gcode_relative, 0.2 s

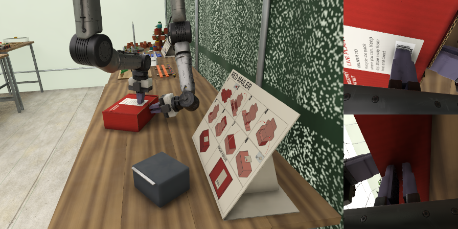R 72 -74 854, 94 19 -27, -26 -6 -96, 10. L 132 -62 891, 8 2 -100, -98 -20 -8, 0. Base. Camera -541 821 1277, 46 -80 -39, -87 -49 -4

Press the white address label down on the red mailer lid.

T1 G91 G1 X0.0 Y0.0 Z0.0 A0.0 B0.0 C0.0 S10.4
T2 G91 G1 X-0.2 Y-0.4 Z-0.1
